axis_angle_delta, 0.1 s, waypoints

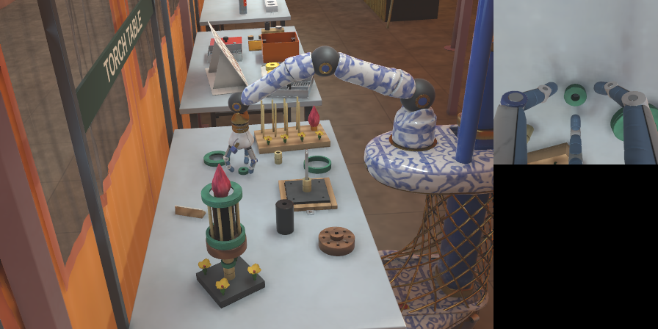R 656 -57 28, 1 -1 -100, 68 -73 1, 66, tips 0 -40 147, 35 20 147, -36 21 147. Base. Camera 618 1648 985, 1 -87 -49, -100 2 -6

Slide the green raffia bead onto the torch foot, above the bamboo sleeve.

position: 0.0 0.0 -0.8; rotation: -0.09 -0.99 0.12 0.2; gripper: 5.5; thumb: 0.0 0.6 0.0; index: -0.5 -0.3 0.0; middle: 0.5 -0.2 0.0
base: 0.0 0.0 0.0
